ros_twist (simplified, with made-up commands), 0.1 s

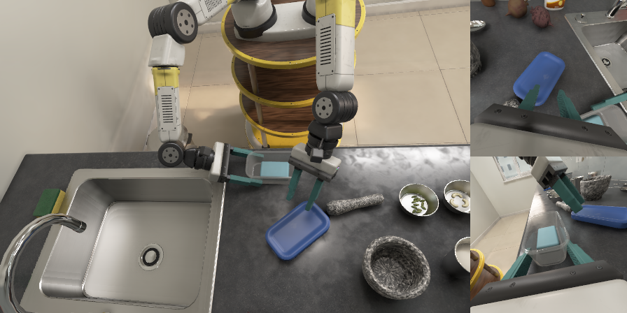R 712 -99 23, 1 91 -41, 100 -1 0, 78. L 825 22 63, 51 -29 -81, -51 -86 -1, 44. Camera 1130 11 803, -50 -20 -84, -9 98 -18

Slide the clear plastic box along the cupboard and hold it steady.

right_twist: {linear: {x: 0.000, y: 0.000, z: 0.000}, angular: {x: 0.00, y: 0.00, z: 0.00}}
right_gripper: {position: 0.072}
left_twist: {linear: {x: 0.010, y: -0.031, z: 0.016}, angular: {x: 0.08, y: 0.04, z: -0.64}}
left_gripper: {position: 0.084}
